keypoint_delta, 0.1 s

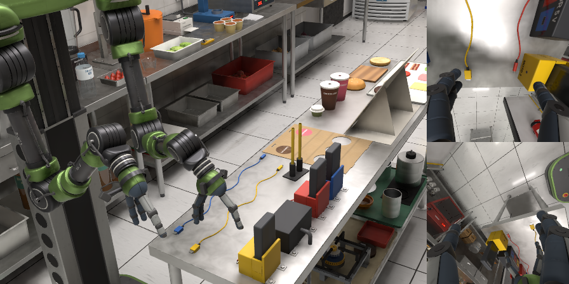R -206 737 985, 26 95 -18, -51 29 81, 126, tips 0 -75 146, 12 74 147, -12 74 147. L -45 857 1144, 11 98 -17, 82 -19 -54, 125, tips 0 72 146, 12 -70 147, -12 -70 147. Base. Camera 965, -3 47 88, 100 7 0

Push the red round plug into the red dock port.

R500500500 L510528484483528532472480542t500500501i500499500m500499500 B500500500
